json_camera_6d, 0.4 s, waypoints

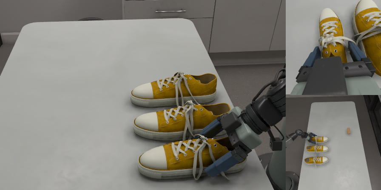R 150 138 809, -70 61 36, -9 -59 80, 94. Camera 620, 1 -81 -59
{"arm": {"position": [0.150, 0.138, 0.809], "rotation": [-0.703, -0.533, -0.471, -0.094, -0.586, 0.804], "gripper": 0.094}}

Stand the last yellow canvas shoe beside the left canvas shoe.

{"arm": {"position": [0.155, 0.081, 0.768], "rotation": [-0.700, -0.537, -0.471, -0.093, -0.586, 0.805], "gripper": 0.094}}
